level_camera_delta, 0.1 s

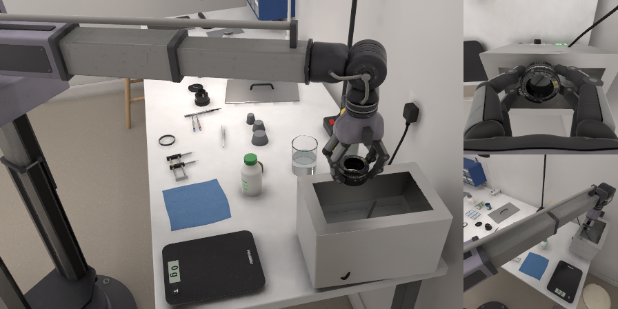R 211 641 737, 0 100 1, 99 0 14, 45, tips 19 -31 146, 18 30 146, -18 31 147, -18 -33 147. Camera 854, -5 62 78, 100 7 0

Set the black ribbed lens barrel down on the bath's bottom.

R521500463499503500485t499513496i501479494m501479494r501523494
